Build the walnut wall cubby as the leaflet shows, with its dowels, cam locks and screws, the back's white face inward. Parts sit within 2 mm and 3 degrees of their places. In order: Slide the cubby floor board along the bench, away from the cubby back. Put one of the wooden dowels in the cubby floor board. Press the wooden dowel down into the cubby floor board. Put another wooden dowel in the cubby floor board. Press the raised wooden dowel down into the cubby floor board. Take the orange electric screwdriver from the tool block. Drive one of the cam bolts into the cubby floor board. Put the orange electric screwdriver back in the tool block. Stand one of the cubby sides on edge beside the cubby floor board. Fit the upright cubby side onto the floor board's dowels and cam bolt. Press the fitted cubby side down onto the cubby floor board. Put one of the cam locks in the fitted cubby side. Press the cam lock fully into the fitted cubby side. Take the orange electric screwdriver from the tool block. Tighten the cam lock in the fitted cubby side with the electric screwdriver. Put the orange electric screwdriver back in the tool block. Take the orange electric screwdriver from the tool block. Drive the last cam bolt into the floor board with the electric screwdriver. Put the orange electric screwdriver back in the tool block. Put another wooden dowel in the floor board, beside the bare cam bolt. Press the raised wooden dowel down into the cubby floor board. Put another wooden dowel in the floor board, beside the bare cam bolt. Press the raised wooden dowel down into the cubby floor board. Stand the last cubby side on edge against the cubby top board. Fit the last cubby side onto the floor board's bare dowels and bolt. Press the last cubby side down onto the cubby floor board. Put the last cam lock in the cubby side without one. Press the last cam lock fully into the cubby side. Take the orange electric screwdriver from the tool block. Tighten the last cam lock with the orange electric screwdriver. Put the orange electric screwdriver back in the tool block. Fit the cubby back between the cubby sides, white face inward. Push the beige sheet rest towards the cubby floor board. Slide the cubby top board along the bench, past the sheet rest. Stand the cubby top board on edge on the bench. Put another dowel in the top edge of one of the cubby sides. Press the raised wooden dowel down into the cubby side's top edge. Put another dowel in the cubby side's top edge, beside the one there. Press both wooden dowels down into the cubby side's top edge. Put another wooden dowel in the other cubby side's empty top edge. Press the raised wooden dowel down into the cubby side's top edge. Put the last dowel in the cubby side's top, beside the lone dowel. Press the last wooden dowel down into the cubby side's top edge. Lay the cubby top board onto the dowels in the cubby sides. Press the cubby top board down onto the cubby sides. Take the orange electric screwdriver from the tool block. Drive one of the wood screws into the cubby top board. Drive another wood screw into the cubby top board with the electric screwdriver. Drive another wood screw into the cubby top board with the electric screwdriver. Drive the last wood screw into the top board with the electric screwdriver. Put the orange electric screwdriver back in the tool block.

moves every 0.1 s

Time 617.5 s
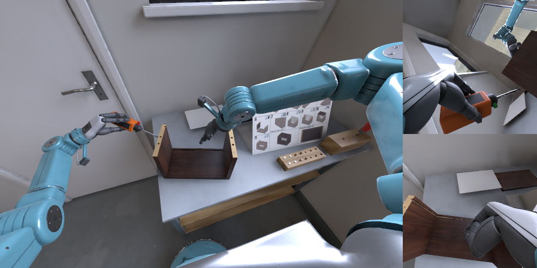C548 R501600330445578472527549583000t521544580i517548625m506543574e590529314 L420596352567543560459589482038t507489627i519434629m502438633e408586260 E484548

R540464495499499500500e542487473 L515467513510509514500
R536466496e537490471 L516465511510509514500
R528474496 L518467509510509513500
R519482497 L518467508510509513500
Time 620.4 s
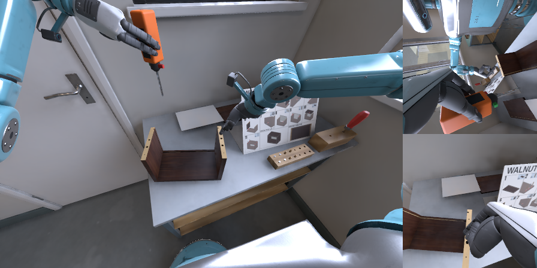C548 R518584329445578471526549583000t521544580i517548625m506543574e609525302 L465527349552562558425501566038t508489627i519434629m502437633e416535283 E484548

B500449437
B500446433
B500446433
B499450437
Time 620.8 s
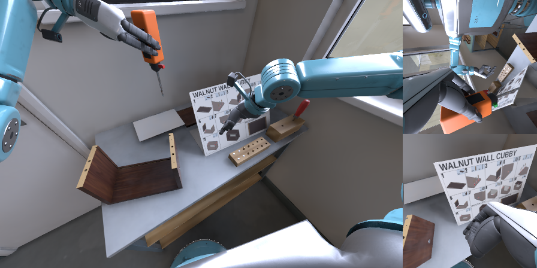C548 R518584328445578471526550583000t521544580i517548625m506543574e608525302 L465527349552562558425501566038t508489627i519434629m502437633e415535282 E484548

B500458447
B500469460
B500481476
B501492489
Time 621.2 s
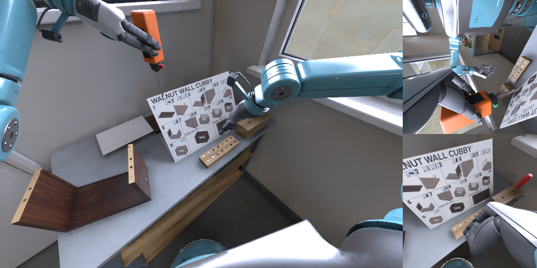C548 R518584328444578471526550583000t521544580i517548625m506543574e609525301 L465527349552563558425501566038t508489627i519434629m502437633e415534283 E484548

B504492488
B509482474
B514469457
B518458444
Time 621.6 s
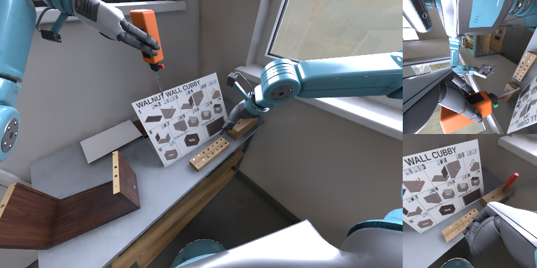C548 R518584329445578471526549583000t521544580i517548625m506543574e609525302 L465527349552562559425501566038t508489627i519434629m502437633e416535283 E484548

B520452436
B520449432
B520450433
B519455439
